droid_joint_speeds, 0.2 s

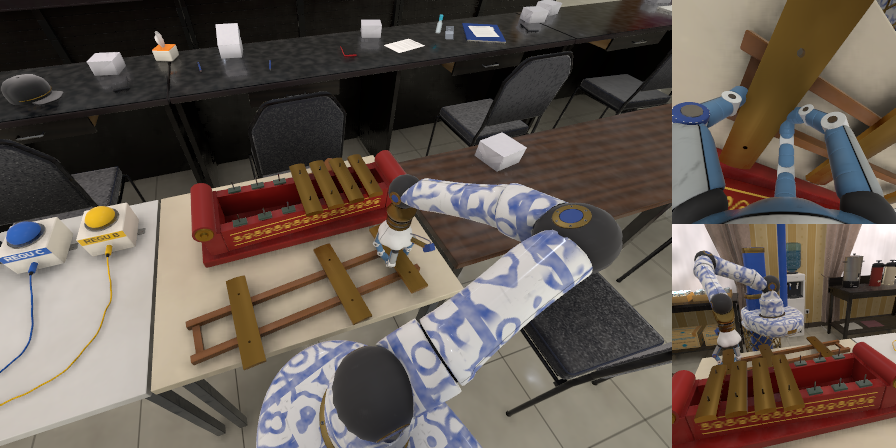R joints -77 -64 -109 116 -73 63 -74, 320 -315 39, 0 1 -100, 19 98 1, 31, tips 0 -51 146, 5 8 142, -6 8 142. Torso joints 492. Base. Camera 4 104 754, 53 -39 -75, -59 -81 0

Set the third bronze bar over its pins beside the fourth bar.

[0.15, 0.25, 0.36, -0.03, 0.38, 0.23, -0.17, 0.88, 0.000, 0.000, 0.000, 0.005, -0.003, 0.003, 0.000, 0.000, 0.000, 0.000, 0.000, 0.000, 0.00]
